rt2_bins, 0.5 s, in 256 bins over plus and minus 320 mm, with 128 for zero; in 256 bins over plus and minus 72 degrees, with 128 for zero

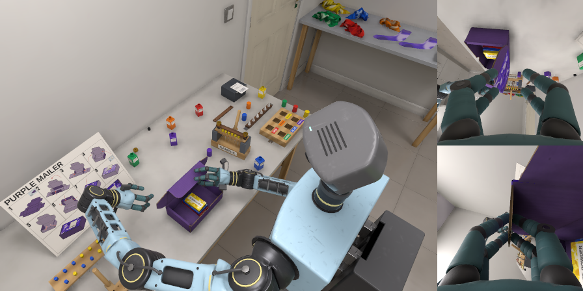R 517 -32 185, 69 69 19, 28 -1 -96, 0, tips 19 -7 131, 19 9 131, -19 7 130, -19 -9 131. L 588 179 202, -6 -70 -71, 99 4 -12, 39, tips 19 28 131, 19 -28 131, -19 -28 131, -19 28 131. Base. Camera 31 411 1117, 43 -50 -75, -75 -67 2

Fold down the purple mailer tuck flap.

0 132 123 140 128 190 127 209 128 122 128 128 134 128 128 133 128 128 122 128 128 128 128 128 128 128 165 128 128 128 128 128 128 128 128 128 128 128 128 128 128 128
